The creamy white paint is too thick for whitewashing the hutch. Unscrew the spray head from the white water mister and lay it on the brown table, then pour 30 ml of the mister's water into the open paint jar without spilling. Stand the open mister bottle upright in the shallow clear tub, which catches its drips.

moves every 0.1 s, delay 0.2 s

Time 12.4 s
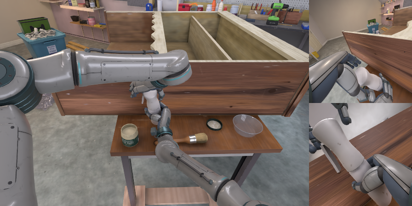C538 R501624396433507574567462564028t518525624i524570622m503566625r488572619l473579607e559610276 L499594378511591539591506460079t508499622i521405622m504405623r487404619l472405602e439543308

L501501499506546519500e454526488
L501501499505546518500
L500500500504539516500
L500500500504528511500
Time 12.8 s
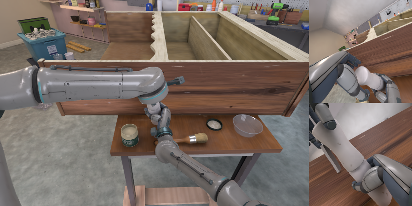C538 R501624396433507574567462564028t518525624i524570622m503566625r488572619l473579607e559610276 L500594378511591539529535411079t508499622i521405622m504405623r487404619l472405602e421549302

L500500499502516506500
hold
L500500500
hold
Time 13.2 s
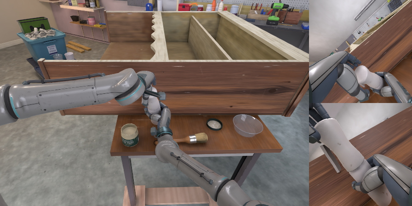C538 R501624396433507574567462564028t518525624i524570622m503566625r488572619l473579607e560610276 L501594377512591539480541411079t508499622i521405622m504405623r487404619l472405602e410558298

Lt501497500i500504501m500504500r500504500l501503501
Lt502486501i500513502m500517500r500518501l500511504
Lt504472501i501514502m499512502r499517501l498513504
Lt506460498i502519501m499514501r499515501l499511503
